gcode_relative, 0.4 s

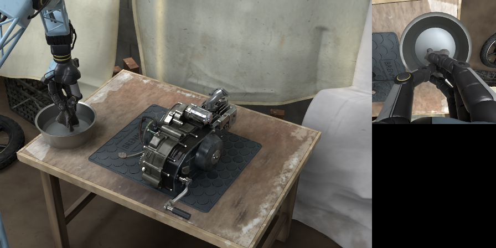R 593 -381 697, 0 0 -100, 79 61 0, 0, tips 0 -8 174, 30 -5 175, 0 14 182, -30 -4 175. Camera -1078 -326 1810, 77 -23 -59, -27 -96 2

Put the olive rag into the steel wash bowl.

G91 G1 X-7.7 Y22.5 Z-56.0
M100 (thumb) 0.0 8.8 -4.8
M100 (index) 0.0 -4.8 -2.1
M100 (middle) 0.0 -5.0 -1.9
M100 (ring) 0.0 -4.8 -2.1
